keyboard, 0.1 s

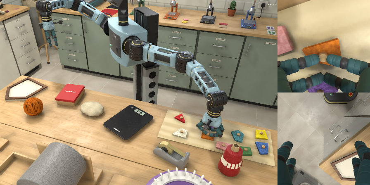R -566 634 1464, 0 100 0, 44 0 -90, 112, tips 19 -66 131, 19 66 131, -19 66 131, -19 -66 131. L 344 842 831, 3 100 4, -81 0 58, 9, tips 19 11 108, 19 -14 108, -19 -7 108, -19 7 108. Base. Camera 851, 0 58 81, 100 0 0

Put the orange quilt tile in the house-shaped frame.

L> r4 s1 x9
